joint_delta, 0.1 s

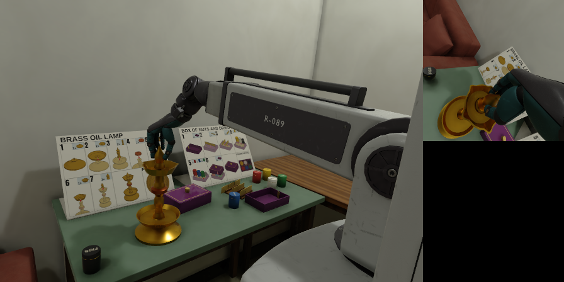R joints -5 96 50 22 -65 -39, 653 132 265, 2 -1 -100, 76 65 1, 22, tips 15 29 122, 21 67 123, 4 65 123, -12 60 119, -28 62 108. Torso joints 694. Base. Camera -84 381 493, 84 -49 -22, -49 -87 6

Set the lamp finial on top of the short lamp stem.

R501498500502499499485t501513496i500492498m500494498r500500500l500500500 B500500500
